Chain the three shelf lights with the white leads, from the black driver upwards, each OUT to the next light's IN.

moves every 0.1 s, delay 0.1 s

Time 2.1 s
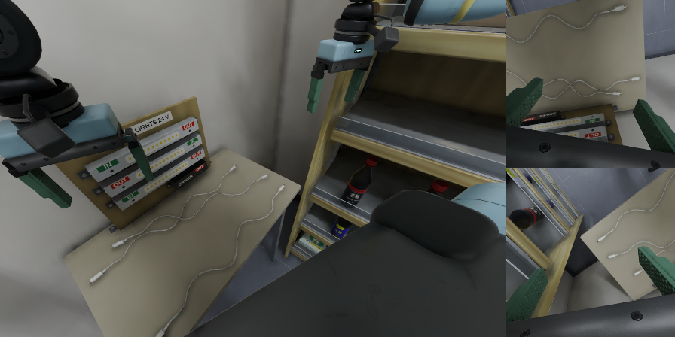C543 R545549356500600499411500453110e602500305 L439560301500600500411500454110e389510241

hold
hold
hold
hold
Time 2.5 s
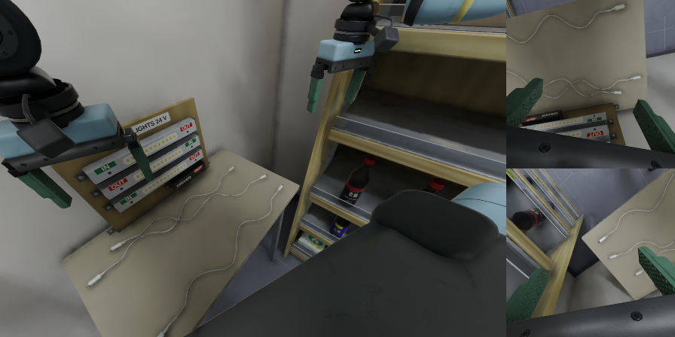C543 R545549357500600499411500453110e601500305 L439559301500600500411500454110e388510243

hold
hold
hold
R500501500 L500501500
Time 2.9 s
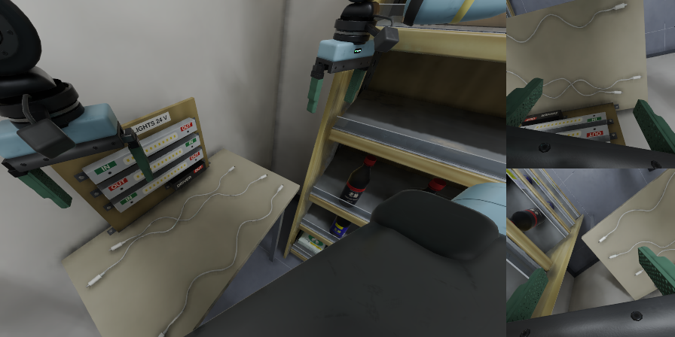C543 R545549357500600499411500453110e602500305 L439560301500600500411500454110e388510242

R499509501499500500500e499506503 L500509501499500500500e494522509
R499519502499500499500e498515505 L499519502498500499500e488547518
R499526503499500499500e500525506 L499527502e486560521
R500525501e503527504 L499525501e489558519
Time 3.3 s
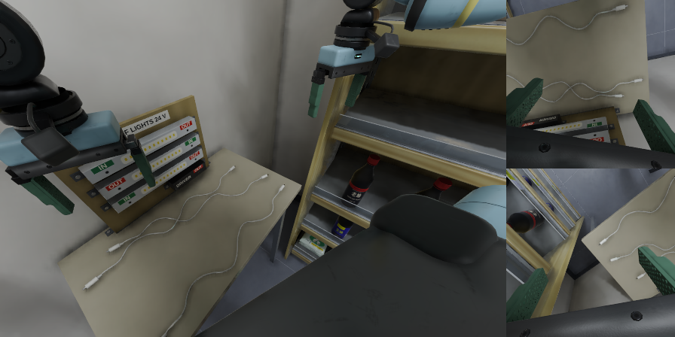C543 R546551354501600498411500453110e603498303 L440561298501600498411500454110e387516243

R501522498e504525502 L501522499e493551516
R501518498e503523501 L502519498501500501500e496543514
R501515499e503522500 L501516499e498539513
R501510499501500501500e502519498 L500510500e500535512
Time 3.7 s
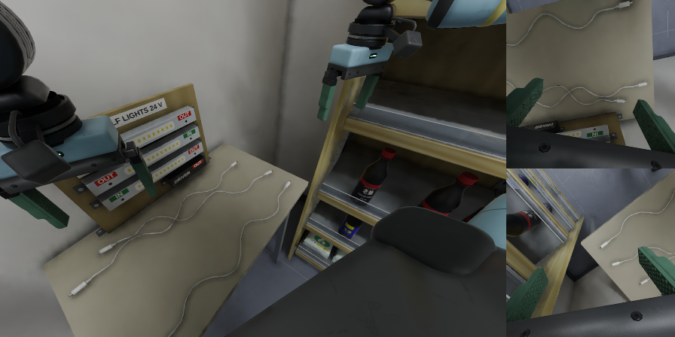C543 R549550349501600498412500453110e607500300 L443560293501600499411500454110e386529245

R500503499e501512497 L500503499501500501500e502525510
Le502510505
R500498499
hold
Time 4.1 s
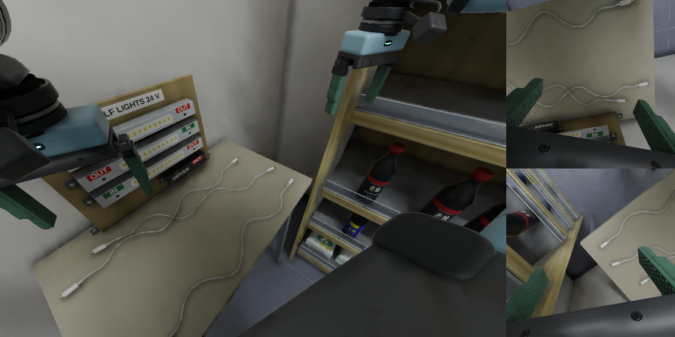C543 R550545345500600499412500453110e609499296 L445555289500600501411500454110e388532247

hold
hold
R500500499500499500500
R500499497500497501500 L500500500
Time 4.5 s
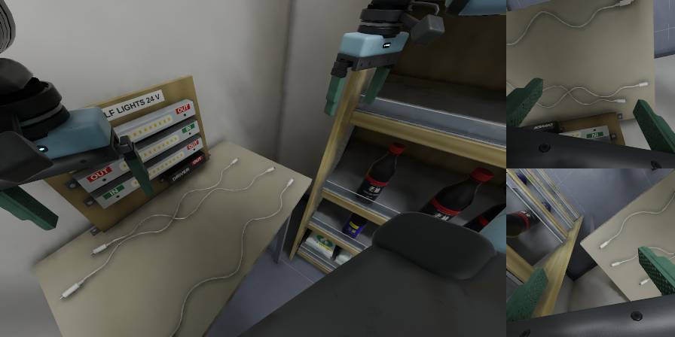C543 R550546345500600499412500453110e609498296 L445556290500600500411500454110e388532246

R498497495500494503500e503499495
R497495492500490504500e505497492
R496492488501486505500e507498490
R496491486501482507500e509499488
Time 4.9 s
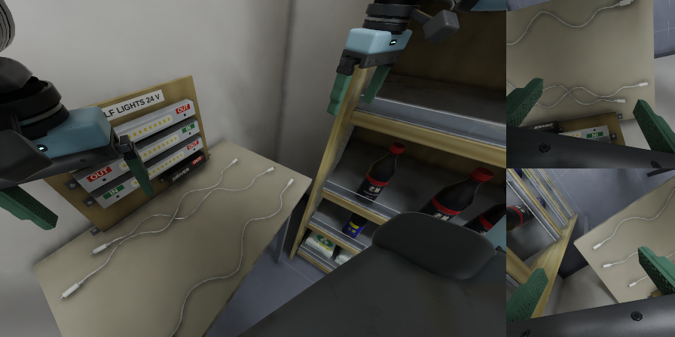C543 R550544343496600499418496443110e610498294 L445556290500600500411500454110e388532246

R495491483501480509500e510499486
R494488480502477510500e512499484
R493487478503475511500e513500483
R492487476504473511500e513502482
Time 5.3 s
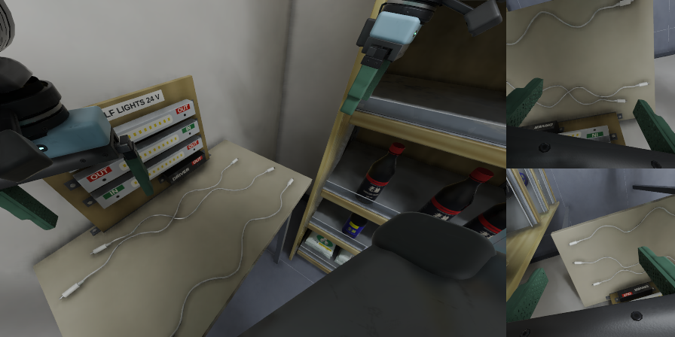C543 R547539335482598498442488420110e615498288 L445556290500600500411500454110e388532246

R492487475506472512500e513503481
R492487474507472513500e514505481
R492486472508471514500e514506481
R492487472509471514500e514507482
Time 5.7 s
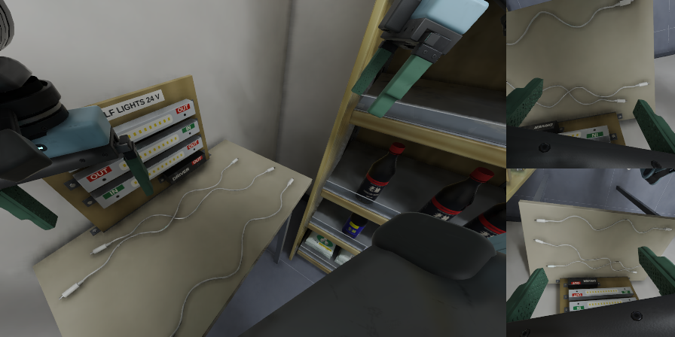C543 R544533325467594496477488403110e621499279 L445556290500600500411500454110e388532246

R492487473510473514500e513508483
R492487474510475513500e512509484
R492488475511476513500e510509486
R493489477511478512500e510509487
